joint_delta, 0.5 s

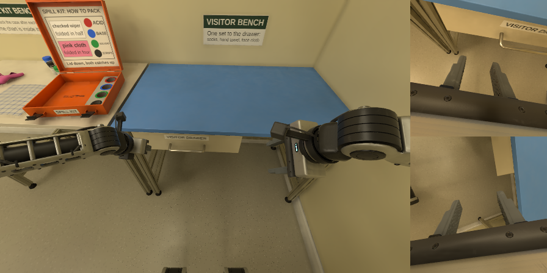R joints 73 70 -85 141 57 -67 -14, 363 -177 944, 42 24 -88, 91 -5 42, 60. L joints 61 56 -91 106 35 -51 63, 497 238 813, 55 -6 -83, -12 -99 0, 42. Torso joints 424. Base. Head 0 48. Camera 119 0 1295, 67 0 -74, 0 -100 0

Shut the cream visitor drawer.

R500499500499501500499500 L517645514689519488455518 B500500500
